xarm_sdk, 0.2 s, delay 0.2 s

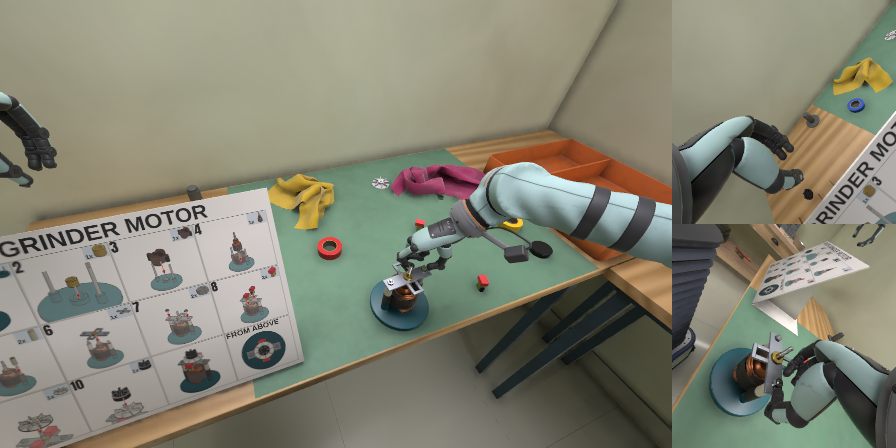R 480 -202 91, 0 0 -100, 17 99 0, 11, tips 14 23 90, 14 57 92, 6 36 63. L 484 307 327, 0 0 -100, -99 -12 0, 23, tips 13 -22 104, 20 -57 105, 5 -57 106. Base. Camera 176 -9 507, 72 -8 -69, -10 -100 2
right.set_servo_cartesian([479.9, -202.3, 91.2, 179.9, -0.1, 170.2])
right.set_gripper_position(113)
right.move_thumb(14.4, 23.1, 90.5)
right.move_index(14.3, 56.5, 91.7)
right.move_middle(5.6, 36.3, 62.7)
left.set_servo_cartesian([483.9, 306.8, 327.0, 180.0, 0.1, -83.1])
left.set_gripper_position(239)
left.move_thumb(12.8, -21.7, 104.1)
left.move_index(20.1, -57.0, 105.1)
left.move_middle(4.9, -57.0, 105.6)
base.move(0.0, 0.0, 0.0)

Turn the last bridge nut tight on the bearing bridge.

right.set_servo_cartesian([475.6, -204.7, 91.8, 179.9, -0.1, 172.2])
right.set_gripper_position(96)
right.move_index(15.2, 52.9, 90.4)
right.move_middle(5.1, 36.3, 62.5)
left.set_servo_cartesian([483.1, 306.5, 327.3, 180.0, 0.1, -83.1])
left.move_index(20.0, -56.9, 105.0)
left.move_middle(4.9, -57.1, 105.5)
base.move(0.0, -0.1, 0.0)
